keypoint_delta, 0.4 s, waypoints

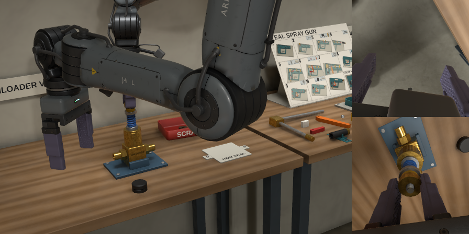R -150 373 1225, -5 100 -1, 26 0 -96, 30. L -221 349 828, 0 100 0, 34 0 94, 94. Base. Camera 1421, -2 33 94, 100 5 0

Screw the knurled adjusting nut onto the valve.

R501500496526500479476500542 L500500501 B500500500
